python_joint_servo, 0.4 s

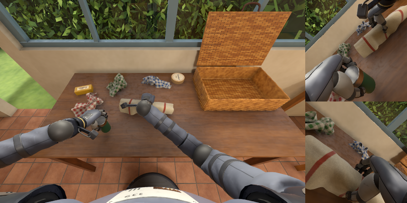R joints 27 -1 -51 88 -20 -77 56, 565 44 71, 21 -1 -98, 97 -6 22, 53, tips 16 8 124, 21 76 126, 4 75 126, -13 72 121, -28 70 109. L joints 5 75 -38 133 19 -45 57, 415 267 109, 14 -4 -99, -96 25 -14, 48, tips 15 -14 125, 21 -77 125, 4 -77 125, -13 -70 122, -27 -72 109. Torso joints 760. Base. Head 0 52. Camera 126 1 664, 62 0 -79, 0 -100 0
right.servo_j([0.479, -0.021, -0.885, 1.531, -0.347, -1.347, 0.976])
right.gripper.move(0.053)
right.move_thumb(0.016, 0.008, 0.124)
right.move_index(0.021, 0.076, 0.126)
right.move_middle(0.004, 0.075, 0.126)
right.move_ring(-0.013, 0.072, 0.121)
right.move_little(-0.028, 0.070, 0.109)
left.servo_j([0.080, 1.317, -0.663, 2.315, 0.325, -0.785, 0.988])
left.gripper.move(0.048)
left.move_thumb(0.015, -0.014, 0.125)
left.move_index(0.021, -0.077, 0.125)
left.move_middle(0.004, -0.077, 0.125)
left.move_ring(-0.013, -0.070, 0.122)
left.move_little(-0.027, -0.072, 0.109)
torso.move(0.760)
base.move(0.000, 0.000, 0.000)
head.move(0.001, 0.907)

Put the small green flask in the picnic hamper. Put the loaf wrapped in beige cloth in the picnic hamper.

right.servo_j([0.466, 0.070, -0.851, 1.732, -0.273, -1.455, 0.900])
right.gripper.move(0.038)
right.move_thumb(0.016, 0.029, 0.122)
right.move_index(0.021, 0.063, 0.124)
right.move_middle(0.004, 0.068, 0.124)
right.move_ring(-0.012, 0.070, 0.121)
left.servo_j([0.155, 1.357, -0.633, 2.362, 0.453, -0.835, 0.951])
left.gripper.move(0.033)
left.move_thumb(0.014, -0.032, 0.122)
left.move_index(0.020, -0.065, 0.123)
left.move_middle(0.004, -0.070, 0.123)
